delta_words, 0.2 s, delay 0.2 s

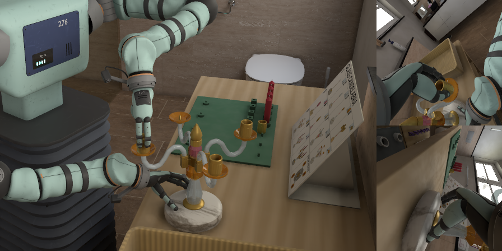R 0 783 1038, 74 59 -32, 44 -8 89, 80, tips 2 -6 103, 13 89 104, 3 85 105. L -92 573 980, 2 100 2, -24 -1 97, 21, tips 14 -22 104, 21 -55 105, 5 -56 106. Base. Camera 818, 1 48 88, 100 -2 0

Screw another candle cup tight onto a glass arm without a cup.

R down 7 near 2 tipleft 1 close 2t510500501i505497501m500500500 L right 1 cw 36 tipleft 1 close 15t502474490i498511496m500514494 B500500500
